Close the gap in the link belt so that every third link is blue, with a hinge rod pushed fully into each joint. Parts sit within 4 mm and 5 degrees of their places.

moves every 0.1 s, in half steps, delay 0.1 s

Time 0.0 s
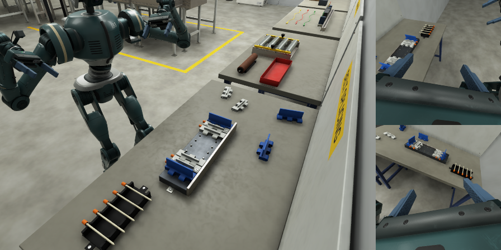C539 R368602449582547468490457410110e301648477 L462589525476548415409520537110e496621614

hold
B502502498
B509506494
B518512488
B528517482
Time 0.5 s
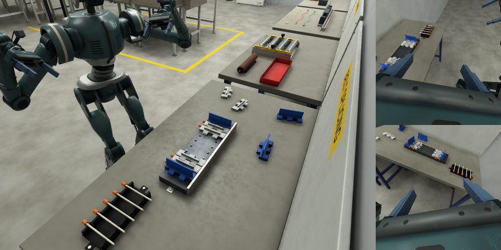C539 R369602449582547467489457410110e302648477 L464589523475548416410520538110e498621613

B536522476
B542526472
B547530468
B551532465
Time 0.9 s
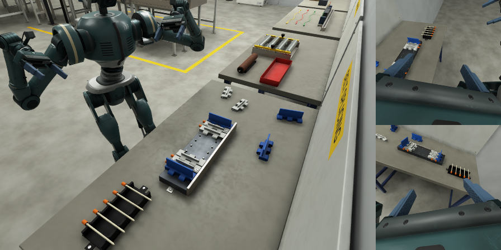C539 R379602446579547461482457411110e313648479 L479589512469548418413520545110e518621601

B554533464
B555534464
B554533464
B550531466
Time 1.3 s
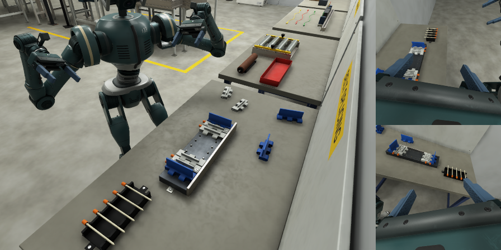C539 R395602438574547452471457414110e335648479 L503590492459548422419520555110e554621573

B546528469
B540525473
B534521477
B525517482
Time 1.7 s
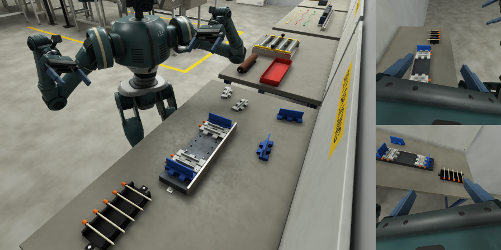C539 R404603433570547446465457417110e346648478 L516590478453548426423520561110e571621556

B517511488
B508505494
hold
hold
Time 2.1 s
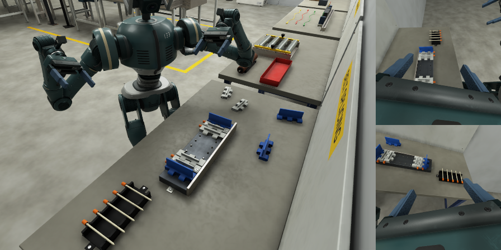C539 R407603430568548444462457418110e352648478 L520590472451548427425520564110e580621547

hold
hold
hold
hold
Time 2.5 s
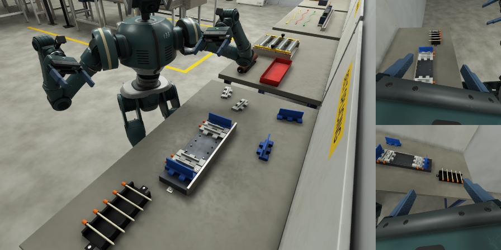C539 R407602431568547444462457418110e352648478 L520589473451548427425520563110e580621547

L510506502502504498460
L525516504505506495460
L548530507511512490460
L568540508514518488460
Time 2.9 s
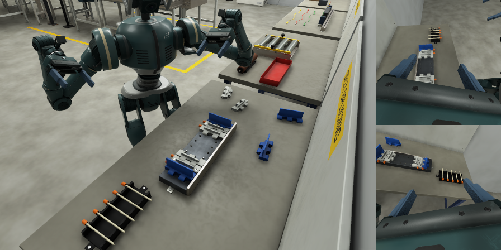C539 R407602431568547444462457418110e352648478 L523592473450551430428520567093e580622549

L583550512518522485460
L591554512520524483460
L593554514519526481460
L595556514519526479467e505484507
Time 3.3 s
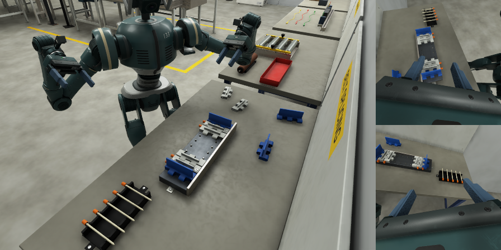C539 R407602431568547444462457418110e352648478 L542602475446565447443518580057e580623554

L595556514517526477500e510464515
L595554512517526477500e515448516
L597554513517524477500e513448506
L599552513515524478500e510456497
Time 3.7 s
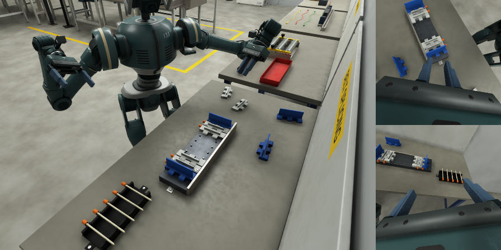C539 R407603431568547444462457418110e352649478 L563614478449579467463514592028e582616556

L599552511512526476500e507462491
L599554511510526474500e506466485
L599554511510524472500e504468485
L599552509508524472500e503476477
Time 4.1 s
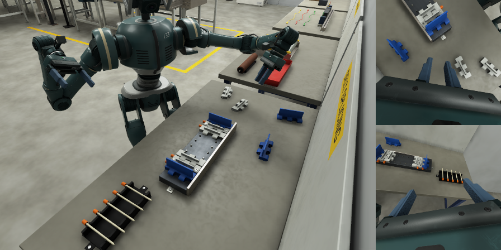C539 R407602431568547444462457418110e352648478 L585626481458589483483510598028e583607555

L601552509508526472500e499488470
L600552507506526473500e499494466
L600552505504526471500
L602552505503526469500
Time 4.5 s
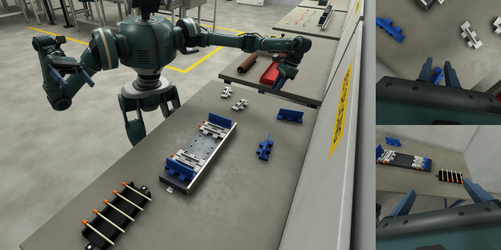C539 R407602431568547444462457418110e352648478 L610639484477597496506506600028e583604547

L602554505502526471500
L598556503502524471500
L581562502500520476500
L563564500501516482500
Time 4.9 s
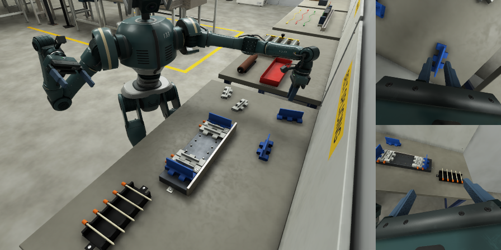C539 R407602431568547444462457418110e352648478 L628649485493600500522502598028e583604541

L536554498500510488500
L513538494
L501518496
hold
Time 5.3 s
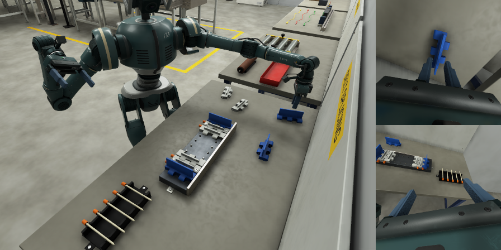C539 R407602431568547444462457418110e352648478 L635659485500600500528500596028e581606537

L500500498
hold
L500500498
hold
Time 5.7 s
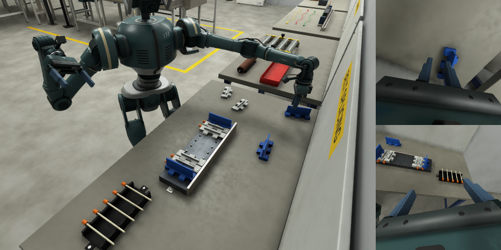C539 R407602431568547444462457418110e352648478 L635659485500600500528500596028e581607537

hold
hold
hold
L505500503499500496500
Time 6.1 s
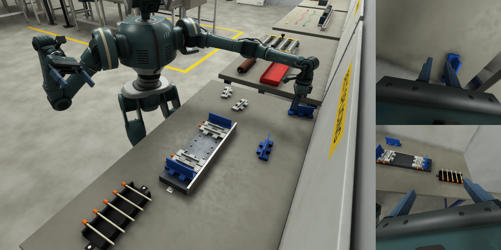C539 R407602431568547444462457418110e352648478 L635659485500600500528500596028e581607537

L513500508499500492500
L525500516496500486500
L534498525495500481500
L545498531492498475500
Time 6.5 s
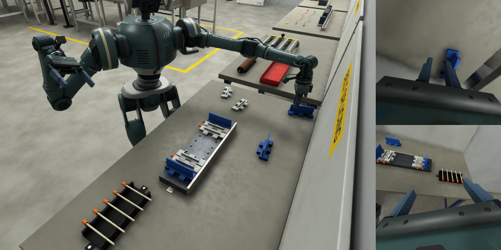C539 R407602431568547444462457418110e352648478 L639659487508600498528500596028e582607541

L552496533492498471500
L547496531494498473500
L538496526494498477500
L527498520496500484500
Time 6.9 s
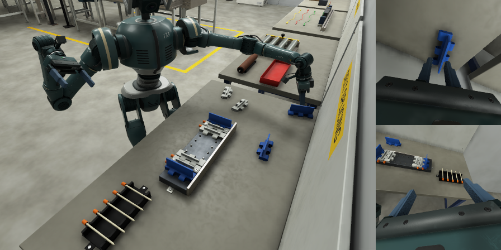C539 R407602431568547444462457418110e352648478 L650658495529595493527499596028e583607554

L518500513497500490500
hold
L502500502
hold
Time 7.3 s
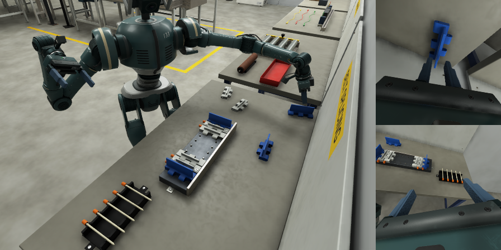C539 R407602431568547444462457418110e352648478 L652658496533594491527500596028e583607557

hold
L500508500
L500518498
L502528498
L504534497
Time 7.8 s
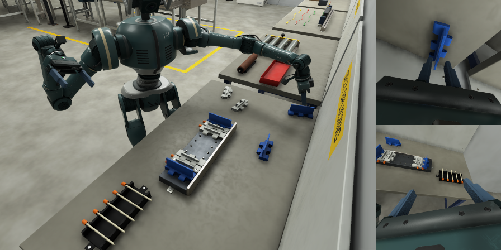C539 R407602431568547444462457418110e352648478 L652661496533594491527500596028e583608556

L504534499
L504530499
L504524499
L504518497500500500472
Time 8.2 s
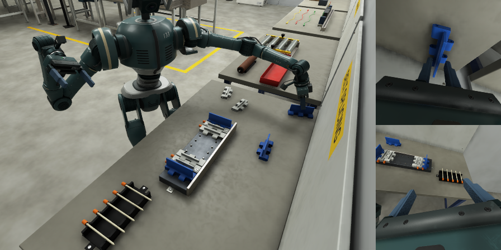C539 R407602431568547444462457418110e352648478 L653667496533594491527500596028e583610555

L502512498
hold
hold
hold
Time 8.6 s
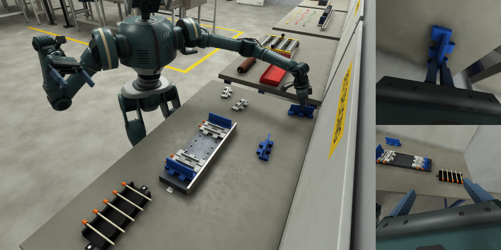C539 R407602431568547444462457418110e352648478 L653670496533594491527500596006e583611553

hold
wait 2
L500486500500496500500
L500470502500494500500
L500446502500490500500
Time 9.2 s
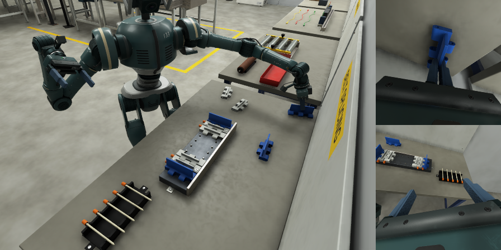C539 R407602431568547444462457418110e352648478 L653669496533594492526500597005e583611553

L500426502500486500500
L500414500500484500500
L498412500500484500500
L487418496500478500500
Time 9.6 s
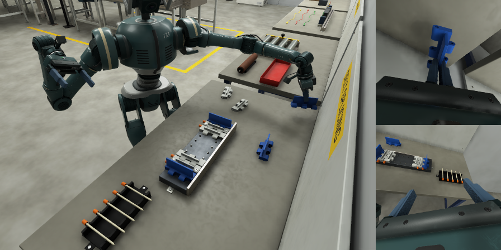C539 R407602431568547444462457418110e352648478 L653652496534594495515500599005e584604553

L474430490500472500500
L459454482500466500500
L448476476500464500500
L441492473500462500500
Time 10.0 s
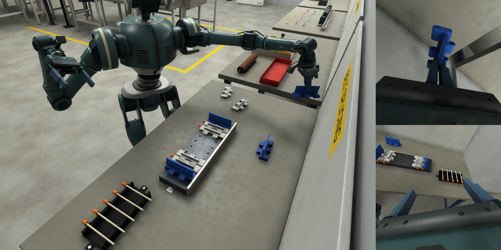C539 R407602431568547444462457418110e352648478 L648639494534594501496500600005e584602551

L439498473500462500500
L437502473500462502500
L439502473500462502500
L439500473500462500500
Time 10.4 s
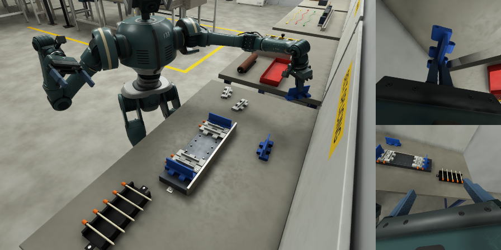C539 R407602431568547444462457418110e352648478 L635638488533594511468500595005e583602547

L437500471500462500500
L435500472500462502500
L437500471500462502500e495492466
L437500471500462500500e495484468
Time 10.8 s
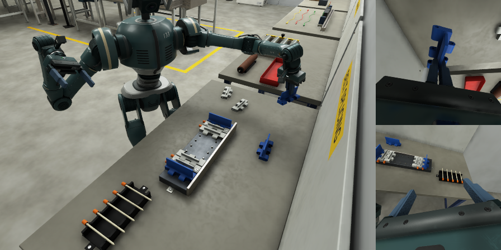C539 R407602431568547444462457418110e352648478 L619639481527594520440500580005e582603539

L437498471500462500500e493482471
L435498472500462500500e493480469
L437498471500462500500e493474469
L437498469500462500500e491476467
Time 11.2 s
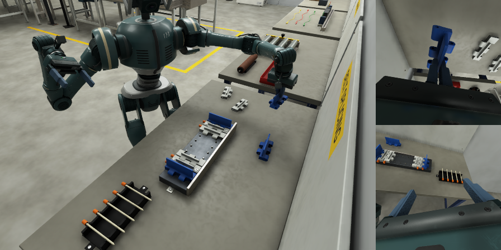C539 R407602431568547444462457418110e352648478 L607639476522594527422500562005e581600534

Re502500502 L437498469500462502500e489478467
L437500471500462502500e487478468
L437500471500462500500e487478468
L435498470500462500500e485476468
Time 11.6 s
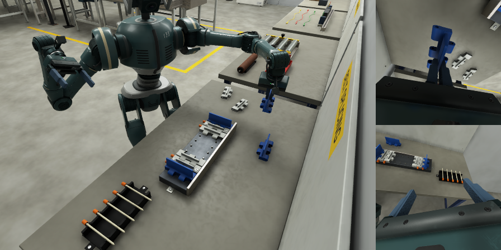C539 R407603431568547444462457418110e352649478 L593639470513594532407500538005e578595526

L435500470498464500500e485472468
L437500469498464500500e483472470
L437498469500462500500e481474470
L437498469500462500500e479470469
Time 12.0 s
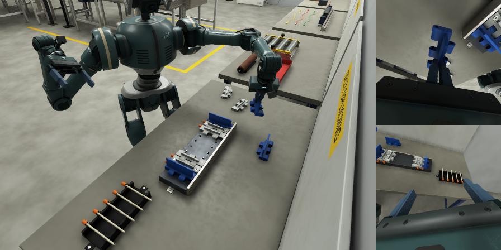C539 R407602431568547444462457418110e352648478 L579639463504594534401500510005e575589520

L435500470500462500500e477468471
L437500469500462500500e478476473
L436498467498462500500
L434500468500462500500
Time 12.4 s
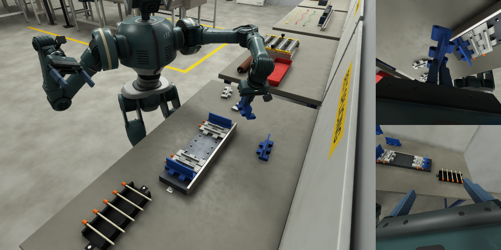C539 R407602431568547444462457418110e352648478 L563638456493594533403500478005e569583512

L435500470500464500500
L437500469500462500500
L436500467500462502500
L436500467500462502500
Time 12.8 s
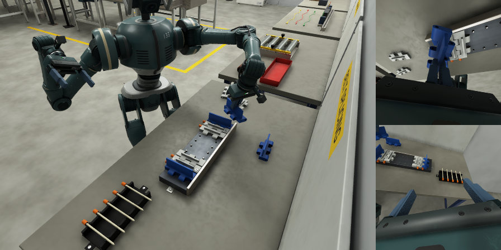C539 R407602431568547444462457418110e352648478 L551639450485594530411501454005e566583508

L436498467498462500500
L436498467500462500500
L439502469500462500500
L439514469500464500500
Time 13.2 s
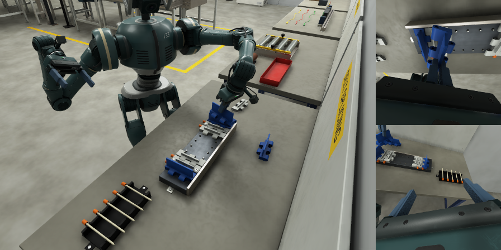C539 R407602431568547444462457418110e352648478 L537638443477594525428500431005e562584503

L445528470500468500500
L462546479500478500500
L482558489498488500500
L495552497
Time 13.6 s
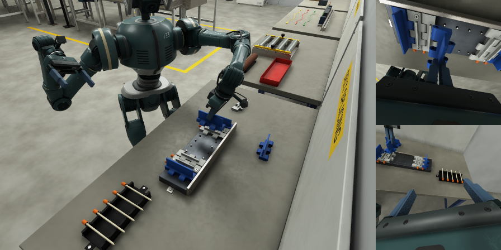C539 R407602431568547444462457418110e352648478 L525644437472594519445501416005e559586499

L500536500
L500516500500500500500
L500504500
hold
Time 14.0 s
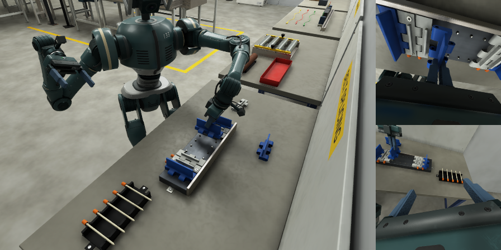C539 R407602431568547444462457418110e352648478 L525653437472594518447500415005e559590498

hold
L502510502500498500500
L505520503
L505528503
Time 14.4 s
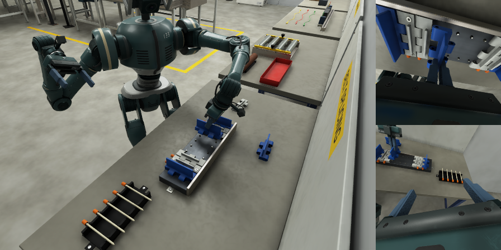C539 R407602431568547444462457418110e352648478 L525654437472594517448500415005e559591499

L502528502
L500526500
L500522500
L500520500
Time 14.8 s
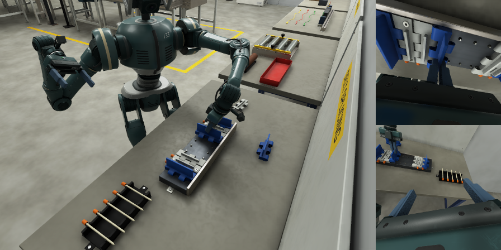C539 R407602431568547444462457418110e352648478 L525661437472594517448500415005e560594499

L500514500
L500508500
hold
hold
L500502500500500500513
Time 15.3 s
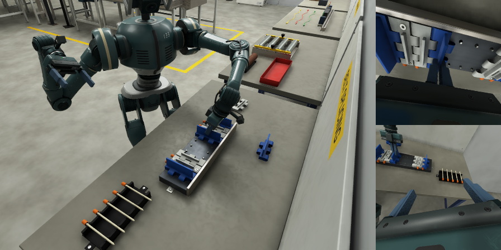C539 R407602431568547444462457418110e352648478 L525663437472594517448500415005e559595498

hold
hold
hold
L500492500
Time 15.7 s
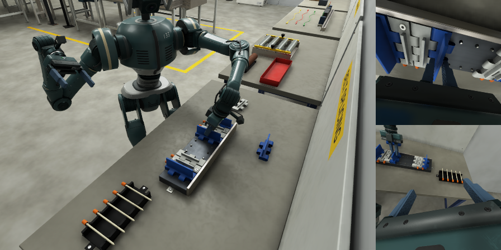C539 R407602431568547444462457418110e352649478 L525663437472594518448500415018e559596498

L502480500
L510462498498502498500
L522442497495508497500
L534442497491516493510
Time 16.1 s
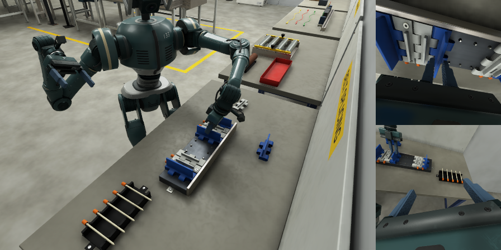C539 R407602431568547444462457418110e352648478 L526659437472595517447500415018e560593499

L544464495486524488500
L552486498484530486500
L554498498484532486500
L554502498481530485500
